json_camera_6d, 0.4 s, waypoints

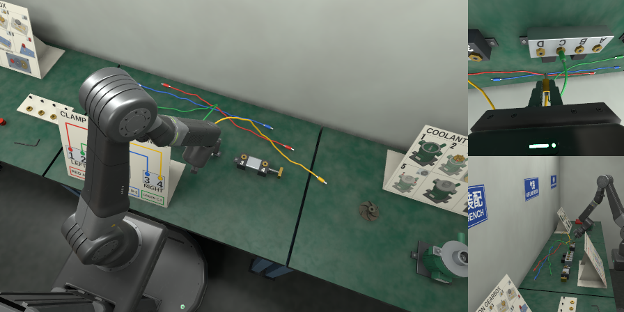R -98 -73 1080, 4 -28 96, -97 -23 -3, 12. Base. Camera 1088, 3 -43 -90
{"arm": {"position": [-0.098, -0.073, 1.080], "rotation": [-0.232, 0.931, 0.283, -0.972, -0.234, -0.028], "gripper": 0.012}, "base": [0.000, 0.000, 0.000]}

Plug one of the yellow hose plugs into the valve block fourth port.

{"arm": {"position": [-0.099, -0.054, 1.122], "rotation": [-0.146, 0.939, 0.313, -0.986, -0.164, 0.034], "gripper": 0.000}, "base": [0.000, 0.000, 0.000]}
